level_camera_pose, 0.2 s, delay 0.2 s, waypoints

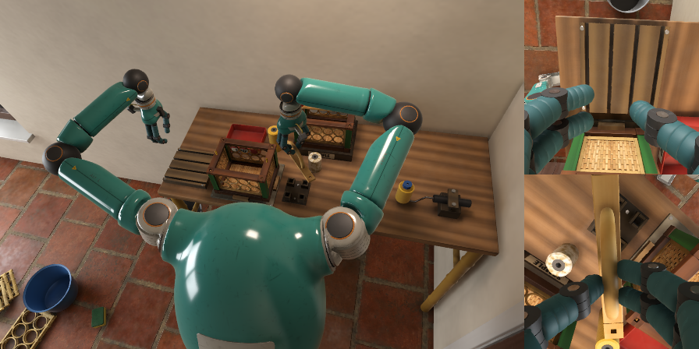R -10 863 711, 1 100 0, -90 1 -43, 7, tips 0 -13 145, 12 11 147, -12 11 147. L -456 878 824, 0 100 0, 27 0 96, 27, tips 0 23 145, 12 -21 147, -12 -21 146. Base. Camera 1106, -10 81 58, 99 13 0
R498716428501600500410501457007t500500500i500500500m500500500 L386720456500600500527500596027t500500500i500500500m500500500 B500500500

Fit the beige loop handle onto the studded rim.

R485713431501600501422501438000t500509497i500493497m500493497 L386719456500600500527500596027i500499500
